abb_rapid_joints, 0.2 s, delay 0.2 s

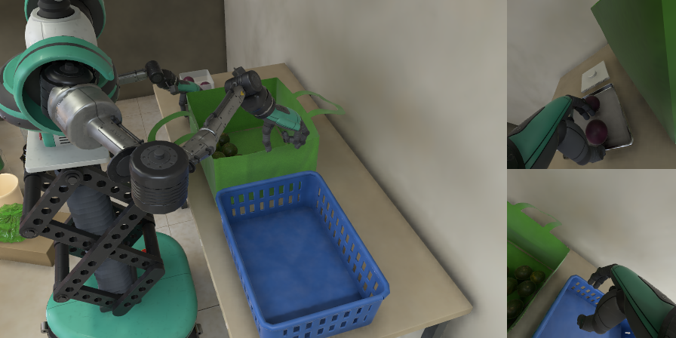R joints 79 68 -80 122 51 -69 61, 487 -221 272, -1 -1 -100, 100 -1 -1, 58, tips 15 10 125, 24 83 125, 6 83 126, -10 41 66, -21 39 60. L joints -26 12 13 120 8 -49 13, 362 338 41, 9 2 -100, -96 -25 -9, 57, tips 15 -11 125, 23 -83 125, 6 -83 125, -10 -40 66, -22 -39 60. Torso joints 288. Base. Camera 146 -1065 990, 22 72 -66, 95 -30 0
T_ROB_R: MoveAbsJ [78.8,68.0,-80.0,122.3,51.0,-69.3,60.5], vmax, fine, tool0;
T_ROB_R: g_MoveTo 57.7;
T_ROB_R: Set_thumb [15.2,10.4,124.6];
T_ROB_R: Set_index [24.0,83.0,125.4];
T_ROB_R: Set_middle [6.3,83.2,125.8];
T_ROB_R: Set_ring [-9.7,40.6,65.7];
T_ROB_R: Set_little [-20.9,38.7,59.9];
T_ROB_L: MoveAbsJ [-26.0,12.0,12.6,119.5,8.3,-49.3,13.0], vmax, fine, tool0;
T_ROB_L: g_MoveTo 56.9;
T_ROB_L: Set_thumb [15.0,-10.8,124.5];
T_ROB_L: Set_index [23.5,-82.7,125.1];
T_ROB_L: Set_middle [6.4,-82.8,125.2];
T_ROB_L: Set_ring [-10.0,-39.9,65.8];
T_ROB_L: Set_little [-21.6,-38.8,59.6];
Set_torso [287.8];
Set_base [0.0,0.0,0.0];

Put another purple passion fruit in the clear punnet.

T_ROB_R: g_MoveTo 57.9;
T_ROB_R: Set_thumb [15.2,10.0,124.6];
T_ROB_R: Set_index [24.1,82.3,125.4];
T_ROB_R: Set_middle [6.3,83.7,125.8];
T_ROB_R: Set_ring [-9.7,40.6,65.8];
T_ROB_R: Set_little [-20.6,38.8,60.0];
T_ROB_L: MoveAbsJ [-25.9,11.8,12.4,118.7,8.0,-48.5,12.9], vmax, fine, tool0;
T_ROB_L: g_MoveTo 49.9;
T_ROB_L: Set_thumb [15.0,-16.3,124.5];
T_ROB_L: Set_index [23.5,-76.7,125.1];
T_ROB_L: Set_middle [6.4,-77.3,125.2];
T_ROB_L: Set_ring [-10.0,-39.8,65.8];
T_ROB_L: Set_little [-21.2,-38.8,59.0];
Set_base [0.0,-0.1,0.0];
